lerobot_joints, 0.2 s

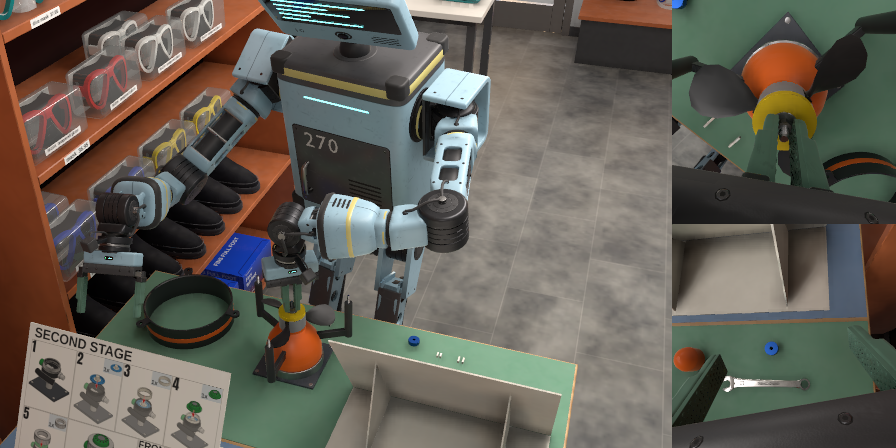R joints 59 18 -25 71 -145 76 -4, 671 -217 196, 55 22 -81, 38 -93 0, 110. L joints 91 25 -93 98 82 -84 -61, 437 81 164, 0 -1 -100, 72 -69 0, 12. Torso joints 512. Base. Camera 1529 845 1259, -71 -43 -56, -51 86 -1
{"right_j1.pos": 59.1, "right_j2.pos": 17.6, "right_j3.pos": -25.3, "right_j4.pos": 71.4, "right_j5.pos": -144.5, "right_j6.pos": 76.5, "right_j7.pos": -3.6, "right_grip.pos": 100, "left_j1.pos": 90.6, "left_j2.pos": 25.1, "left_j3.pos": -93.0, "left_j4.pos": 97.5, "left_j5.pos": 81.9, "left_j6.pos": -84.3, "left_j7.pos": -60.8, "left_grip.pos": 11, "t1.pos": 512.1, "forward.pos": 0.0, "left.pos": 0.0, "turn_left.pos": 0.0}

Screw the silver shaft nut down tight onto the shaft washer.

{"right_j1.pos": 59.1, "right_j2.pos": 17.5, "right_j3.pos": -25.3, "right_j4.pos": 71.4, "right_j5.pos": -144.5, "right_j6.pos": 76.5, "right_j7.pos": -3.6, "right_grip.pos": 100, "left_j1.pos": 91.1, "left_j2.pos": 25.1, "left_j3.pos": -93.6, "left_j4.pos": 97.8, "left_j5.pos": 81.9, "left_j6.pos": -83.8, "left_j7.pos": -88.9, "left_grip.pos": 0, "t1.pos": 512.0, "forward.pos": -0.2, "left.pos": 0.1, "turn_left.pos": 0.0}
